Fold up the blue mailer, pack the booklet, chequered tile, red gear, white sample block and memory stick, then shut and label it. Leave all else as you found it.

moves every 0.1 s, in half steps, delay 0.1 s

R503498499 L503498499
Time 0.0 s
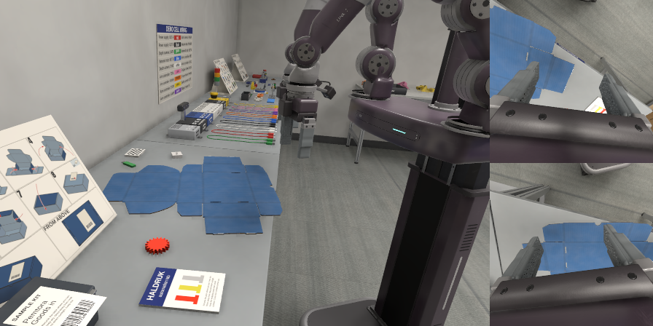C521 R542567530500600500530500405094e572447526 L535564446500600500529500404094e581454439

B502496498
B507486491
B513473483
B519461476
B523453471
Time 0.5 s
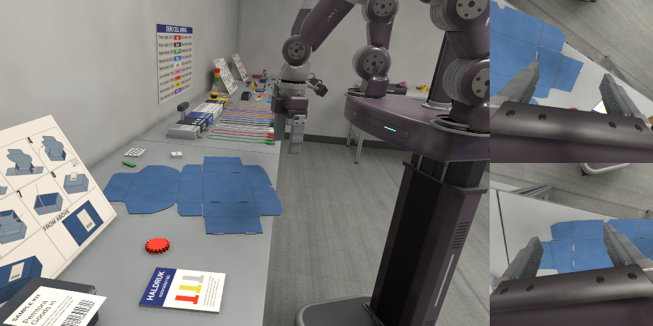C521 R539567539500600501527501404094e568447533 L529564455500600501526501403094e575454445

B524449468
B524449468
B522453471
B518461476
B513472482
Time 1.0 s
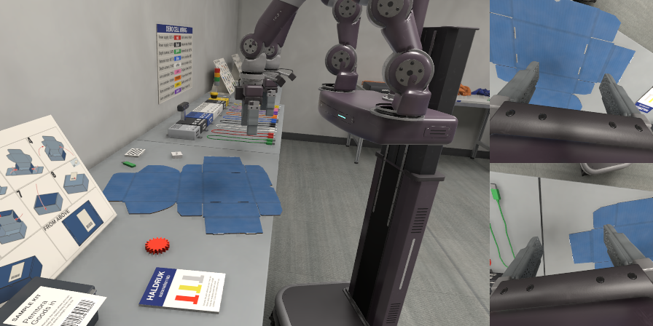C521 R525568573500600500515500401094e556447562 L506564491501600500515500401094e552454474

B507485490
hold
hold
hold
hold
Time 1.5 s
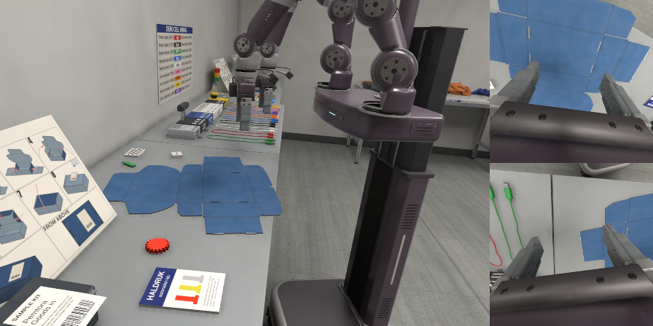C521 R525567579500600500513500401094e553447570 L503564497500600500512500401094e547454483

hold
hold
hold
hold
R502510472504484500496 L497512492500500500496
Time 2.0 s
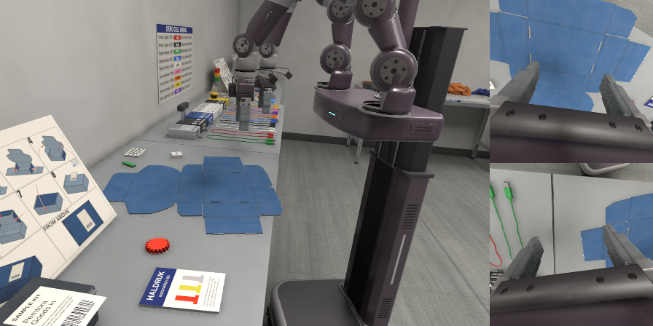C521 R524568580500600500513500401094e553447571 L502564498501600500512500401094e546454483

R499524451506468501500 L489526490
R498528444504464500500 L486532489
R499528442502464501500 L488532488
R502528441499462502500 L490532488
R502528441499462502500 L492530489
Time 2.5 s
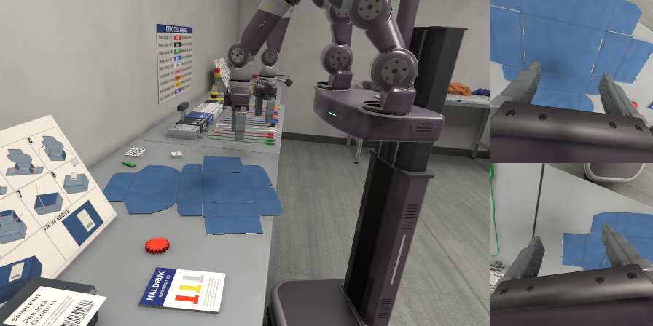C521 R524574567499600504541504409090e548451564 L499572496501600500512500401090e542459483

R501528443499462502500 L490530488
R501528443499462502500 L488530488
R499528442499462502500 L487532489
R500528440499462502500 L489530490501500503500
R502528441499464502500 L489530490
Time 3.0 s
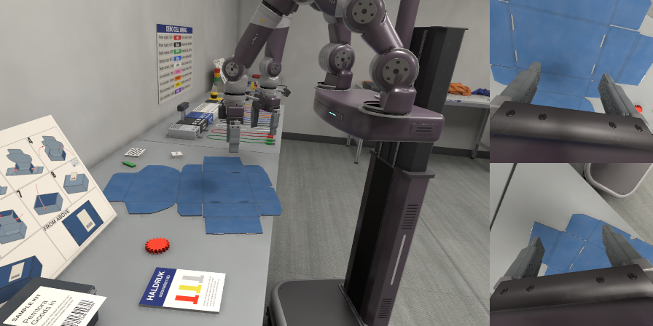C521 R523581553498600504568505427090e543457554 L496580493501600500512500401090e536466483

R501528443501464503500 L489530490
R501530443501462503500 L490530488
R501528443499462502500 L488530488
R501528443500462500500 L487532489
R501530443500462500500 L489532490
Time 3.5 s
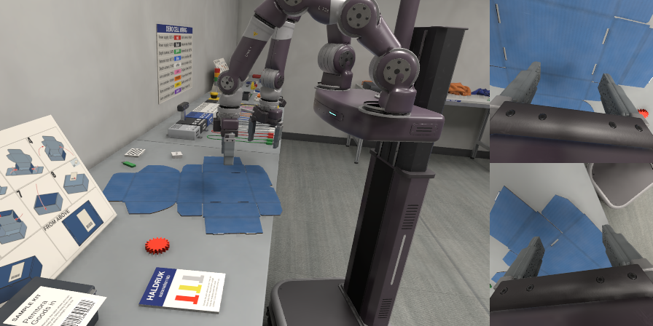C521 R523590536495600504590507458090e543465543 L492590490500600500512500401090e531473481

R501530443499464502500 L489530490
R501528443499462502500 L489530490
R501528443500462500500 L489530490
R498528444500462500500 L490530488
R498528444497464501500 L488530488
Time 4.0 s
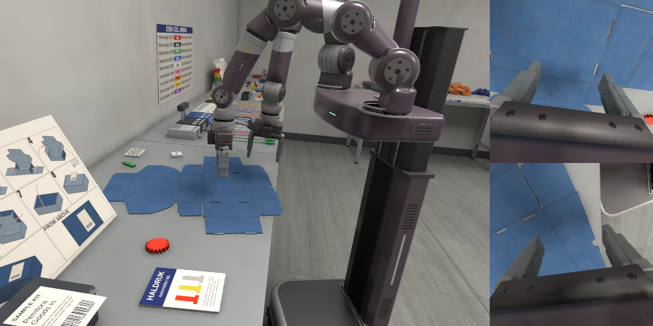C521 R523598522493600503599507488090e541473531 L489598487500600500512500401090e526482480

R499526446494466499500 L489528490
R501516467496478498500 L495516496
L498504499
hold
R504498502
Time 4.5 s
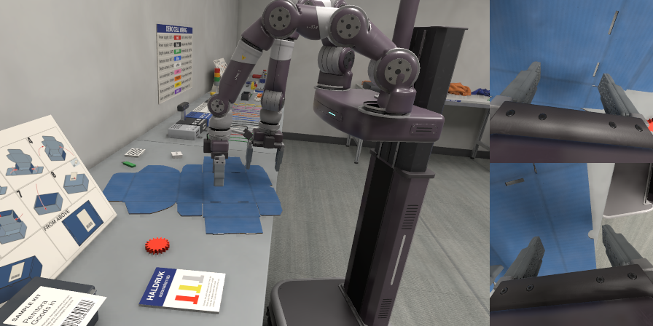C521 R522603512494600500599506512090e539478522 L486604485500600500512500401090e523487479

hold
hold
L502498501
R502498501 L502496501
hold
hold
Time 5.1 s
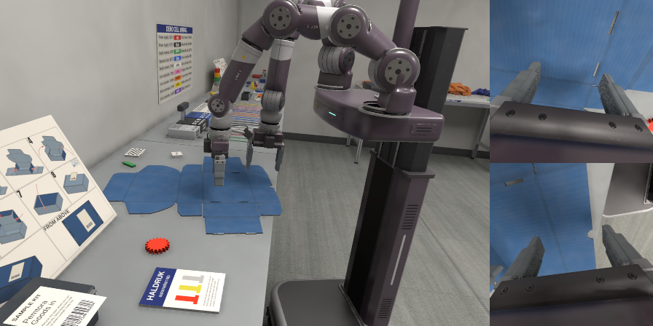C521 R523603512494600500599506512090e539478523 L486604485500600500512500401090e524487479

R502498501
hold
R499512502 L511512505
R496538509500498500500 L526536515
R495546511 L528544516
R497532505 L516530508
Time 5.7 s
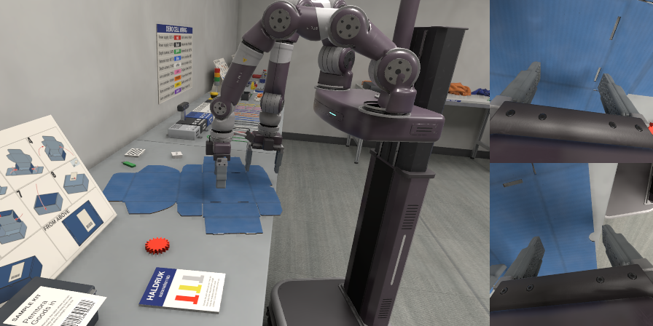C521 R522607512494600500599506512090e537482523 L489607487500600500512500401090e523489480

R501518503 L505516503
R502512501 L504512500
R503508499 L503508499
hold
hold
